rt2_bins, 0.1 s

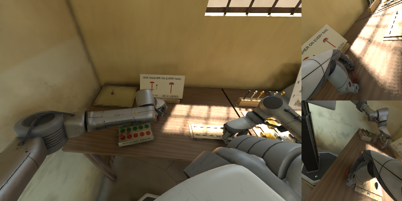R 116 -522 847, -23 20 -95, 65 76 0, 0, tips 19 45 122, 20 57 123, 7 49 69, -11 46 62. L 456 -345 847, 0 0 -100, -30 95 0, 57, tips 13 -14 134, 25 -88 136, 7 -88 135, -11 -44 71. Base. Head -34 43. Camera 121 -51 1387, 60 -41 -68, -57 -82 0

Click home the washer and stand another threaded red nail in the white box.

0 128 128 128 128 128 128 255 128 128 128 128 128 128 128 128 128 128 128 128 128 128 128 128 128 128 114 128 128 128 128 128 128 128 128 128 128 128 128 128 128 128 128 128
